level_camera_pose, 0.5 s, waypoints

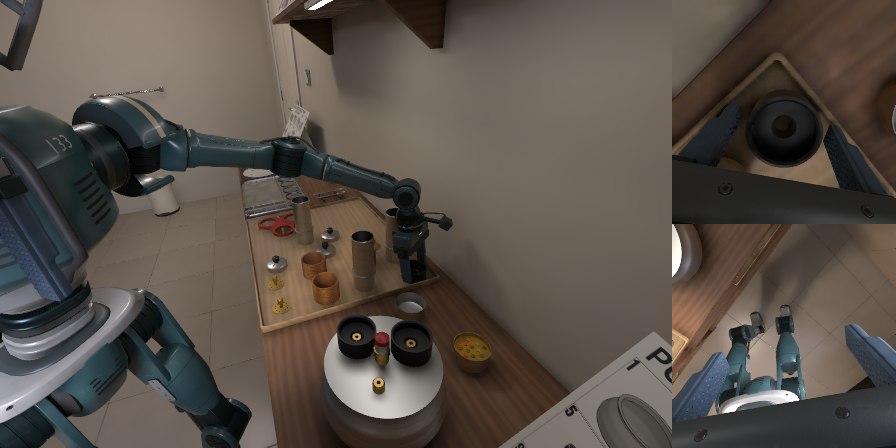R -221 120 109, 0 100 0, -31 0 -95, 110. L 166 512 662, 11 99 -8, -59 -1 -81, 80. Base. Camera 1364, -4 48 88, 100 8 0
R445530277500600500469500405110 L541628416511599492441499419080 B500500500

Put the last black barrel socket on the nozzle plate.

L541628416511599492441500419042
